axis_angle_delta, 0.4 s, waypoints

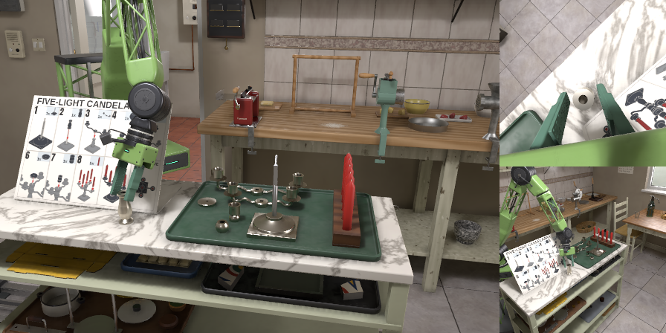R 631 -264 70, 7 -43 -90, -99 -16 0, 47. Base. Camera 1585 -669 511, -71 61 -34, 65 76 1

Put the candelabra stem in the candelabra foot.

position: 0.0 0.0 0.1; rotation: -0.31 -0.02 0.95 0.4; gripper: 2.3
base: 0.0 0.0 0.0
